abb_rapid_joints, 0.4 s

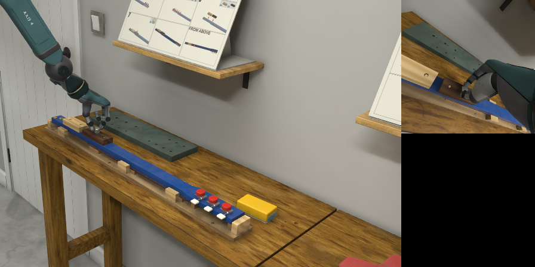R joints -79 31 120 -8 3, 143 517 962, -3 0 -100, 23 97 -1, 4, tips 14 33 124, 17 60 125, 7 45 69. Torso joints 709. Base. Camera 1329 -258 1547, -63 67 -39, 71 70 5
MoveAbsJ [-79.0,31.2,120.2,-8.1,2.7], vmax, fine, tool0;
g_MoveTo 4.5;
Set_thumb [13.5,33.4,124.2];
Set_index [16.6,60.4,125.3];
Set_middle [6.9,45.2,69.4];
Set_torso [709.0];
Set_base [0.0,0.0,0.0];

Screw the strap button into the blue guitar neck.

MoveAbsJ [-79.0,31.2,120.3,-8.1,2.7], vmax, fine, tool0;
g_MoveTo 11.3;
Set_thumb [16.5,28.1,124.3];
Set_index [14.5,66.2,125.3];
Set_middle [6.9,45.1,69.4];
Set_base [0.1,0.0,0.0];
